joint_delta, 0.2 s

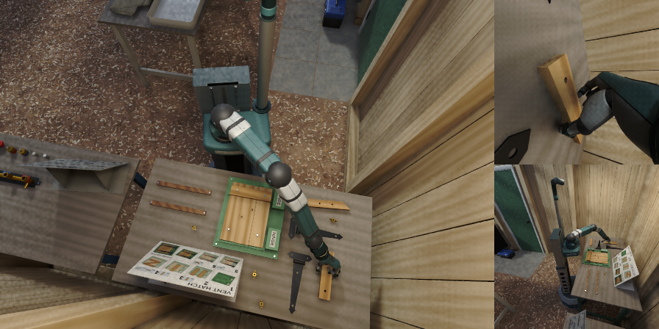R joints -35 80 58 -9 -51, 695 425 856, 58 -17 -80, 28 96 0, 44, tips 15 6 124, 15 87 125, 6 44 74. Torso joints 769. Base. Camera 674 66 2198, -38 2 -92, 7 100 -1

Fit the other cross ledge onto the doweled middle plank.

R499502497501500499t500501500i500499500m500500500 B500500500
